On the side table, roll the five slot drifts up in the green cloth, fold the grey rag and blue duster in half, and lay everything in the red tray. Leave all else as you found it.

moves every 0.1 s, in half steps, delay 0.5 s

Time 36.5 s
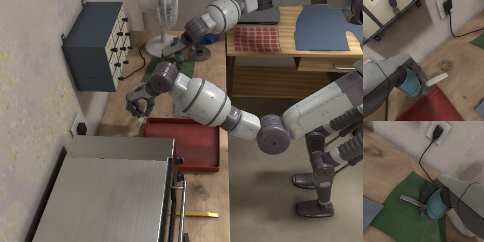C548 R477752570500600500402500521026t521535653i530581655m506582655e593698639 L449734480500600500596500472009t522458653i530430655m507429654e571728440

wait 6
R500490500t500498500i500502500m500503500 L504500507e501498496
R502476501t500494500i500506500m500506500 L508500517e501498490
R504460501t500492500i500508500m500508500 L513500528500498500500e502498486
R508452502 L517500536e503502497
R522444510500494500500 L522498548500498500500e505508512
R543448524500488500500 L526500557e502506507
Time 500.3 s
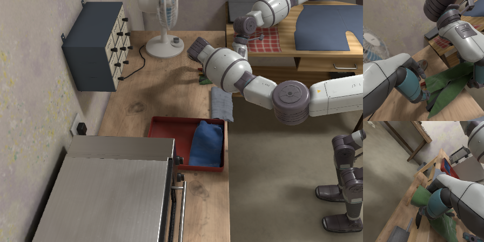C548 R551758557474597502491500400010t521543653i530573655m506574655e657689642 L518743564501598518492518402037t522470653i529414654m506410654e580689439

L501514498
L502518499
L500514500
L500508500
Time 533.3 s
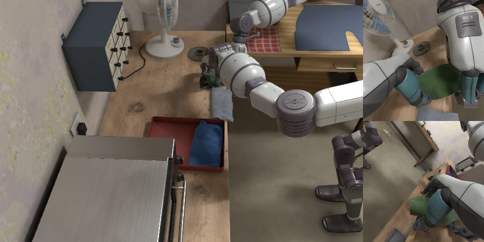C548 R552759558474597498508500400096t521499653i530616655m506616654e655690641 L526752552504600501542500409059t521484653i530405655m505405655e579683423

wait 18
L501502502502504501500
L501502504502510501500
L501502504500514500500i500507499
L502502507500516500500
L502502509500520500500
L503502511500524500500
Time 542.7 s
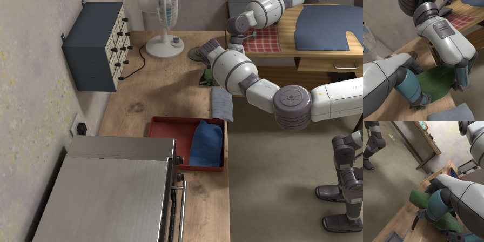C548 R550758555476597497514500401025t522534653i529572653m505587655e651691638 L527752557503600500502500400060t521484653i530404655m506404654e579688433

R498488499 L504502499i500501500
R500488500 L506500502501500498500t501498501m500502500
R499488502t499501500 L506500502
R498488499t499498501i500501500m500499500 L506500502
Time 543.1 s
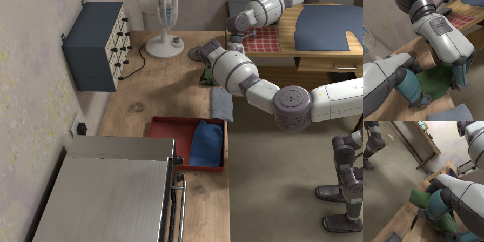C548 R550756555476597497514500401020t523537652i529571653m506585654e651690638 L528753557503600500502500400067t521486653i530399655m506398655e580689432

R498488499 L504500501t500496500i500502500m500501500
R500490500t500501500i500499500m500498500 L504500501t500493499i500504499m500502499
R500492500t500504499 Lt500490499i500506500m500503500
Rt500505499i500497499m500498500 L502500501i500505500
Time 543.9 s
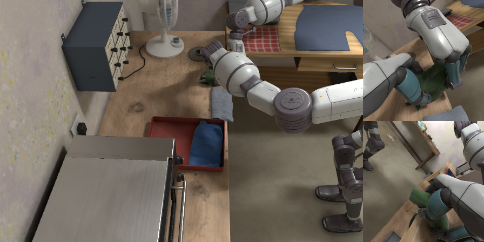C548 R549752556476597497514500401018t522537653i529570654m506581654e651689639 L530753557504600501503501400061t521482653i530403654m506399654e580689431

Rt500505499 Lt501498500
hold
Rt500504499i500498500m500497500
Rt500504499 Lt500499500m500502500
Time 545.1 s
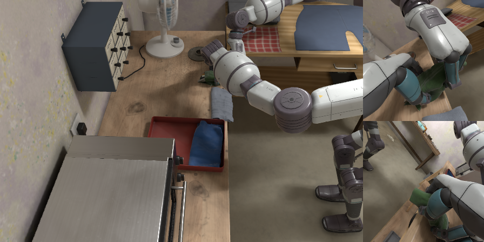C548 R549751556476597497514500401007t522544652i530564653m505578654e651689639 L530753557504600500504500400060t521482653i530404655m505400655e580689431

Rt500505499i500498500 Lt501495500i500502500m500503500
Rm501497499 Lt501492499i500505499m500504499
Lt501490499i500506499m500505499
Rt500505499i500497499m500496499 Lt501490499
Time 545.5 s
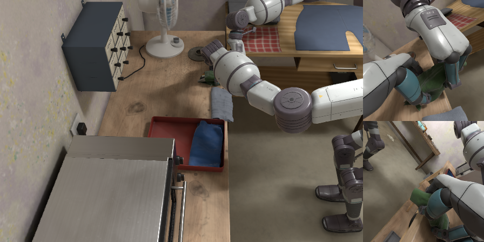C548 R549752556476597497514500401006t522544652i530564653m505577654e651689639 L530753557504600500503500400061t521482653i530403655m505400655e580689431

Rt500504499
Rt500503499i500498499m500498499 Li500505500m500505500
Rt499501500i500499500
Rt499500500m500499500
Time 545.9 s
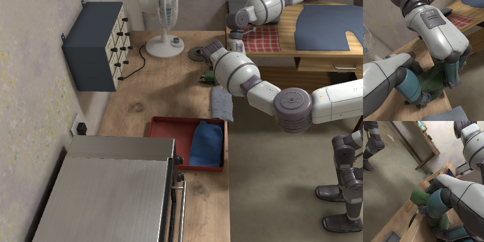C548 R549752556476597497514500401005t522545652i530564653m506576654e651689639 L530753557504600501503500400057t521480653i530406654m505400654e580689431

Rt499499500i500500501 Lt501492499m500506499
hold
Ri500501500
Lt501492499
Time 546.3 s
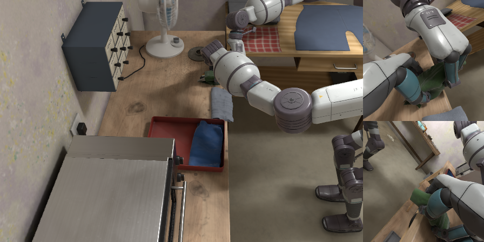C548 R549752556476597497514500401004t522544652i530564653m506575654e651689639 L530753557504600501503501400055t521479653i530406654m505401655e580689431

Rt500500501
hold
Li500505499
hold
hold
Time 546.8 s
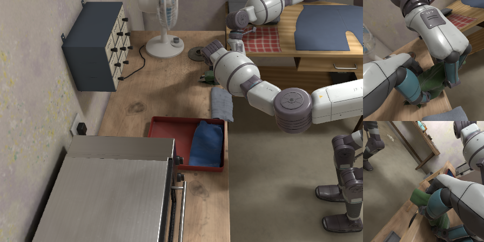C548 R549752556476597497514500401006t522543652i530564654m506575655e651689639 L530753557504600501503501400054t521478653i530406654m505401655e580689431

hold
hold
hold
L501500498t501488499i500508499m501507499
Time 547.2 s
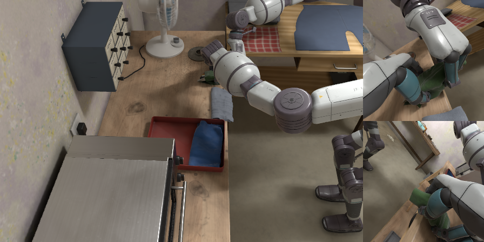C548 R549752556476597497514500401008t522541654i530565654m506575655e651689639 L530753557504600501503501400054t521478653i530406654m505401654e580689431

Lt501486498i500509499
L500498500m500507499
Lt501487498i499509499m500507499
hold
Lm500508499
hold
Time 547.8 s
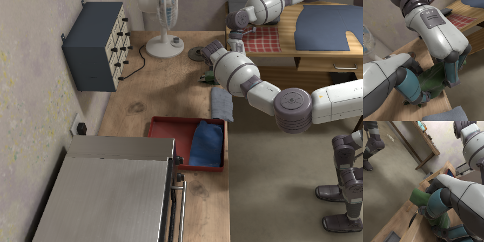C548 R549752556476597497514500401008t522542654i530565654m506575655e651689639 L530753557504600501503501400051t521476653i530407654m506402654e580689431

hold
hold
hold
Li500509498
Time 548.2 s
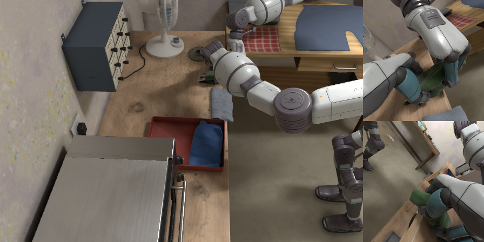C548 R549752556476597497514500401008t522541654i530565654m506575655e651689639 L530753557504600500503500400049t521475652i530408654m506403655e580689431

hold
hold
Li500509499
hold
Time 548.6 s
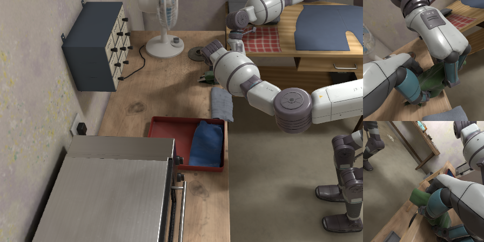C548 R549752556476597497514500401008t522541654i530565654m506575655e651689639 L530753557504600501503500400049t521475652i530408654m506403655e580689431

hold
Lt502487499
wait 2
R501498498 Lm500508498
hold
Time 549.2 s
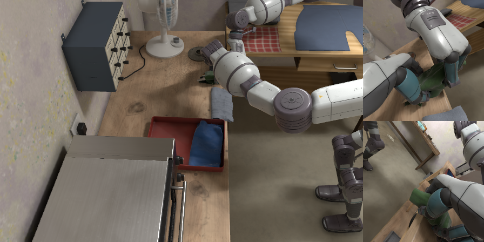C548 R549752556476597497514500401008t522541654i530565654m506576655e651689639 L530753557504600501503500400049t521475652i530408654m506403655e580689431

hold
Li499509498
Lt502484497i499511498m500509498
Lt502482497i499512498
hold
Rt499502499
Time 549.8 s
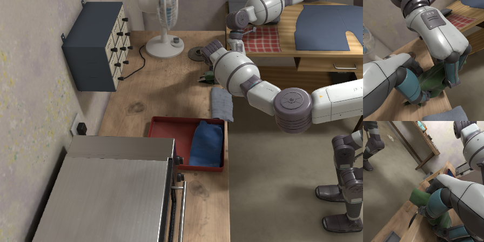C548 R549752555476597497514500401009t522541654i530565654m506576655e651689639 L530753557504600501503500400048t521474653i530409655m506404655e580689431

L500498500
hold
hold
hold
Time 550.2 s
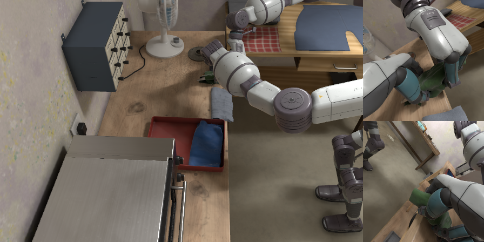C548 R549752556476597497514500401009t522541654i530565654m506576655e651689639 L530753557504600501503500400047t520473652i530409654m506404655e580689431

hold
L500498500
hold
L500496500i500513497
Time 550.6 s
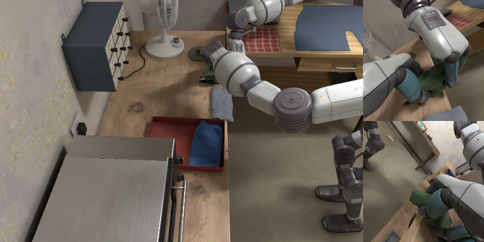C548 R549752555476597497514500401009t522541653i530565654m506576655e651689639 L530752557504600500503500400047t520473652i530409655m506404655e580689431

hold
hold
hold
L499496502
hold
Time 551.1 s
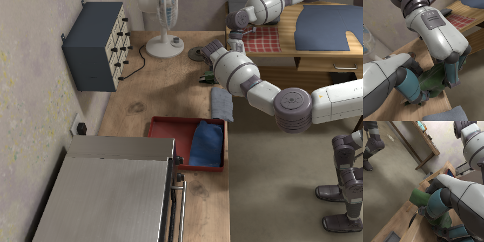C548 R549752556476597497514500401009t522541653i530565654m506576655e651689639 L530752557504600500503500400047t520473652i530408655m506404655e580689431

hold
hold
hold
hold
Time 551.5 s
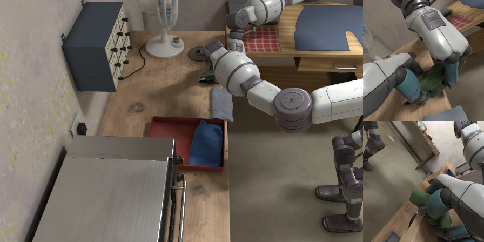C548 R549752555476597497514500401009t522541653i530565654m506575655e651689639 L530752557504600500503500400047t520473652i530409655m506404655e580689431

hold
R500496500499502502500 L502496501
R500494500 L502494501499500502500
R500492500499500502500 L500490500499500504500
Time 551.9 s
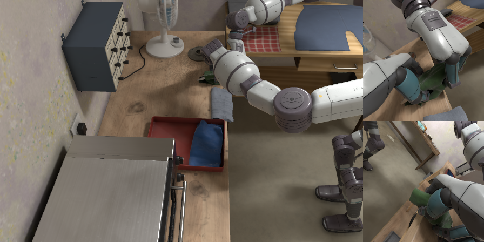C548 R549752556476597497514500401009t522541653i530565654m506575655e651689639 L530752557504600500503500400046t520473652i530408655m506404655e580689431

R500490500501498504500 L499490498499500504500t502488498i500510499m500507499
R498490499501500504500 L498488499501500504500t501491498i500508499m500506500
R498488499499500504500 L500486500501500504500i500509499m500505500
R498488501499500504500 L498484499501498504500t501490498i499511498m500505500
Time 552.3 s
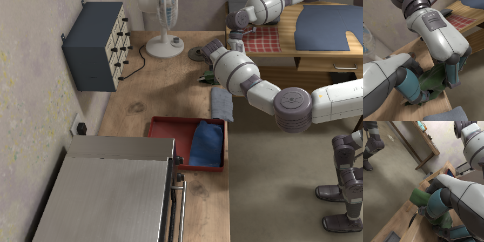C548 R549751556476597497513500401009t522541653i530565654m506576655e651689639 L530751557504600500503500400045t520472652i530409654m505405655e580688431

R498490501501500504500 L496484499501500504500t501489497m500505499
R498492501501500504500 L496486499499500504500t501487497i500512497m500505499
R496490501500500506500 L496484501499500504500i500512497m500505499
R494490500 L494484500501500504500t501486496
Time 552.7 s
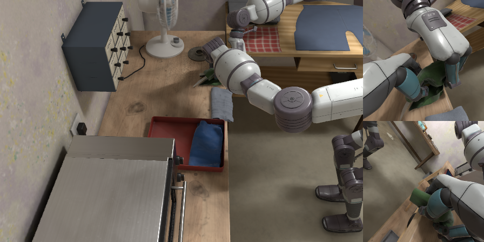C548 R549750555473596497513500401007t521542653i530565654m506575655e652689640 L530749557501600500503500400022t522460651i530418654m506416653e579687430

R492492498499500504500 L494484500501500504500t501485496i499512497m501505499e497486497
R492494498499500504500 L492488498499500504500t501484496m501505499e497484497
R492494498 L492488500499500504500i500513497
R494496498501500502500 L494494498t501483495i500513496m500506498
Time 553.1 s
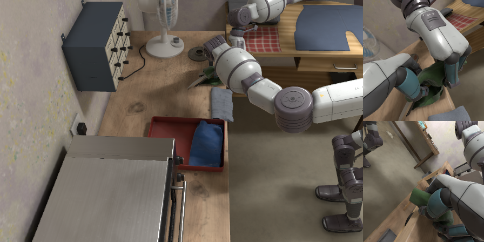C548 R548747556470595497513501401007t521542653i530565654m506575654e653688640 L529747557498600500503500400021t522461652i530420654m506419653e579685429

R494496498 L496494499501500502500i500514496
R498498499499500502500 L498496499t502482495
hold
Lm500506499
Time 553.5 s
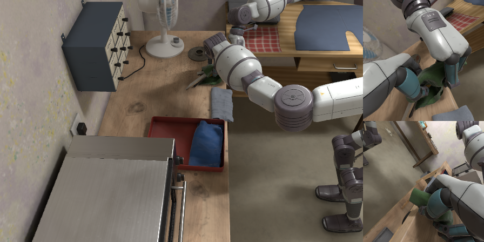C548 R546746555467594496513501401007t521542653i530565654m506575654e652688640 L527744557495600500503501400021t522461652i529420654m506420654e578683429

L500498500
Li499514496
R500500500 Lt501481494i499515496m500506498
hold
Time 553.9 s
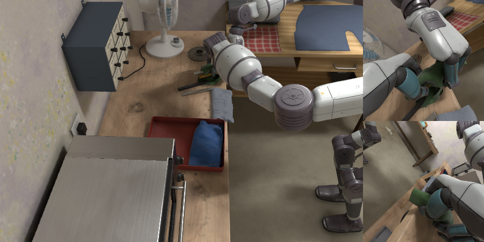C548 R545745555466594497513501401007t521542653i530565654m506575654e652688640 L526743557493600501503501400020t522461653i530421655m506421653e578683428

hold
hold
Lt503481494
hold
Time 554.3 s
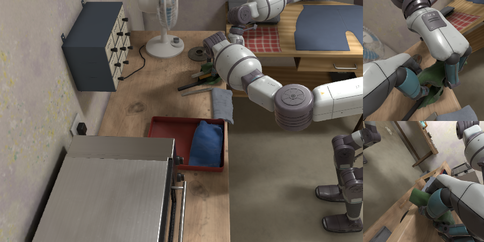C548 R546745555466594496513501401007t521542653i530565654m506575654e652688640 L526743557493600501503501400020t522461653i530421655m506422654e578683428

Li500507497m500503499
Lt501493498i500506498
Lm500501500
Lt501495499i500506499
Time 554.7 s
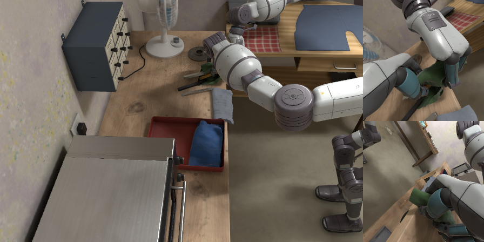C548 R546745555466594496513501401007t521542653i530565654m506575654e652688640 L526743557493600501503501400016t520459652i530422655m506424653e578683428

Lt501497500i500505499m500500501
Lt500500501i500503500
Lt500502501i500501500m500499501
Lt500503501m500499501
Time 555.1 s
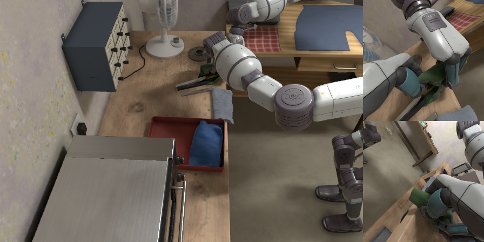C548 R546745555466594496513501401007t521542653i530565654m506575655e652688640 L526743557493600501503501400000t522448649i529430653m506429652e578683428

Lt500503501
Lt500504501i500499500
Li500498501
Lt500503501m500499501
hold
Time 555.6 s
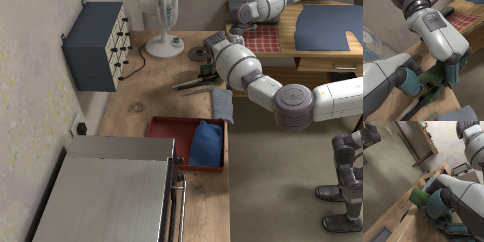C548 R546745555466594496513501401007t521542653i530565654m506575655e652688640 L526743557493600501503501400000t522450651i530431653m506428653e578683428

Lt500502501
hold
hold
Lt500497499i500502499m500501499
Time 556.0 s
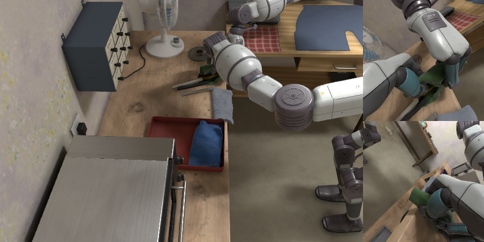C548 R546745555466594496513501401007t521542653i530565654m506575655e652688640 L526743557493600501503501400006t522454652i530429654m506427654e578683428

Lt501492498i500505499m500503499
Lt501487496i500507497m500504498
Li500506498m500504499
Lt501492497i500506498
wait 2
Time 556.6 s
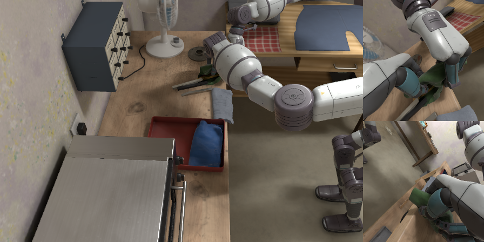C548 R546745555466594496513501401007t521542653i530565654m506575655e652688640 L526743557493600501503501400006t522455653i530430654m506427654e578683428

Lt501492498m500501500
hold
hold
Lt501492497i499508497m500501499
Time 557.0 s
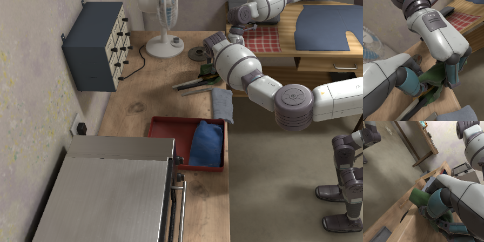C548 R546745555466594496513501401007t521542653i530565654m506575655e652688640 L526743557493600501503501400000t522449651i530432654m506431653e578683428

hold
Lm500501500
Lt501491497
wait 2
R499500504 L499502502
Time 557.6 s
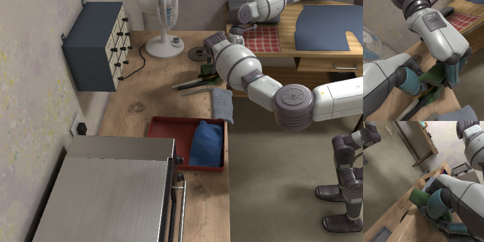C548 R546745555466594496513501401007t521542653i530565654m506575655e652688640 L526743557493600501503501400000t522449651i530432654m506433652e578683428

R496502505 L496502505498500499500
R495504509501500498500 L495502509
R494506513501500496500 L494502513499500498500
R491506516499500496500 L492504514
